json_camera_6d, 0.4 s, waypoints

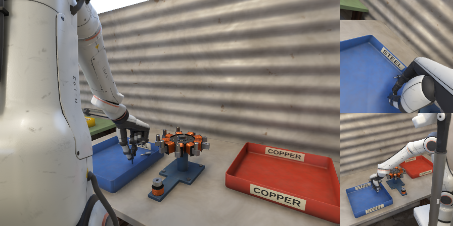R -161 172 798, 4 97 23, 38 -23 90, 1, tips 21 50 177, 23 81 178, 9 64 89, -15 61 79, -31 60 72. Base. Camera 414, -3 -97 -24
{"arm": {"position": [-0.161, 0.172, 0.798], "rotation": [-0.926, -0.055, 0.374, 0.376, -0.229, 0.898], "gripper": 0.001, "thumb": [0.021, 0.050, 0.177], "index": [0.023, 0.081, 0.178], "middle": [0.009, 0.064, 0.089], "ring": [-0.015, 0.061, 0.079], "little": [-0.031, 0.060, 0.072]}, "base": [0.000, 0.000, 0.000]}

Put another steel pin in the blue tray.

{"arm": {"position": [-0.159, 0.175, 0.799], "rotation": [-0.925, -0.058, 0.375, 0.377, -0.232, 0.897], "gripper": 0.000, "thumb": [0.023, 0.061, 0.174], "index": [0.024, 0.071, 0.175], "middle": [0.009, 0.064, 0.089], "ring": [-0.015, 0.061, 0.079], "little": [-0.030, 0.059, 0.072]}, "base": [0.000, 0.000, 0.000]}
